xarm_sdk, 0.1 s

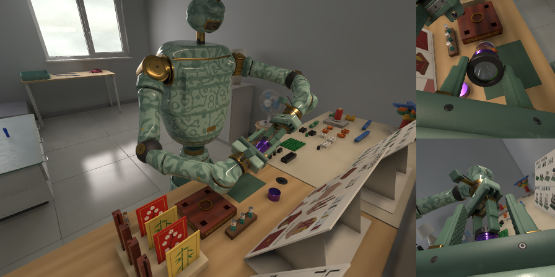R 519 -76 247, 8 94 34, 93 6 -36, 56. L 475 -6 197, -15 -79 -59, -88 38 -29, 48. Base. Camera 824 -609 533, -67 59 -45, 66 76 1
right.set_servo_cartesian([518.8, -76.3, 246.6, -46.9, -60.1, -43.7])
right.set_gripper_position(434)
left.set_servo_cartesian([474.8, -5.9, 197.0, -154.1, -48.7, -133.6])
left.set_gripper_position(371)
base.move(0.0, 0.0, 0.0)

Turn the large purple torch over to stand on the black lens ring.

right.set_servo_cartesian([522.6, -75.3, 247.4, -45.6, -55.4, -48.3])
left.set_servo_cartesian([486.0, 4.7, 207.9, -147.8, -57.2, -136.1])
left.set_gripper_position(291)
